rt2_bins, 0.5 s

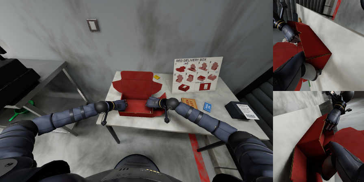R 526 -80 28, 52 2 -86, 5 100 6, 0, tips 12 35 108, 20 48 106, 6 46 60, -10 43 56, -22 42 51. L 511 151 24, 66 15 -73, -6 99 15, 6, tips 14 -41 122, 21 -62 123, 4 -62 123, -12 -61 120, -27 -66 109. Base. Camera 123 4 647, 66 4 -75, 6 -100 0

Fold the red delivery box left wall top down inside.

0 128 128 128 128 128 128 255 128 128 128 128 128 128 128 128 128 128 128 128 128 128 128 129 128 127 130 124 128 255 127 135 134 128 124 130 128 125 129 127 126 129 128 128 128 128 128 128
